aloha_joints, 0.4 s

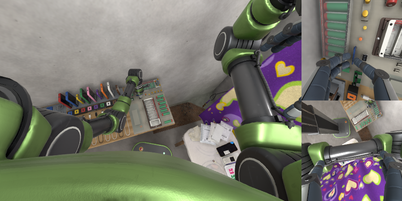R joints -3 76 130 -2 114 2, 272 -206 1622, 0 0 -100, 100 0 0, 126, tips 0 -75 146, 12 74 147, -12 74 147. L joints -4 15 68 14 -104 32, 544 182 908, 23 10 -97, -86 -44 -25, 7, tips 0 13 145, 12 -11 146, -12 -11 147. Torso joints 832. Base. Head 10 66. Camera 95 10 1814, 40 7 -91, 17 -99 0
[-0.065, 0.269, 1.182, 0.241, -1.824, 0.552, 0.05, 0.000, 0.013, 0.145, 0.012, -0.011, 0.146, -0.012, -0.011, 0.147, -0.056, 1.333, 2.263, -0.039, 1.991, 0.027, 1.00, 0.000, -0.075, 0.146, 0.012, 0.074, 0.147, -0.012, 0.074, 0.147, 0.832, 0.000, 0.000, 0.000, 0.170, 1.149]

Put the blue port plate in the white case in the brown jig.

[-0.066, 0.273, 1.172, 0.223, -1.822, 0.530, 0.05, 0.000, 0.012, 0.146, 0.012, -0.011, 0.146, -0.012, -0.011, 0.147, -0.056, 1.332, 2.262, -0.039, 1.992, 0.027, 1.00, 0.000, -0.075, 0.146, 0.012, 0.074, 0.147, -0.012, 0.074, 0.147, 0.832, 0.000, 0.000, 0.000, 0.168, 1.147]
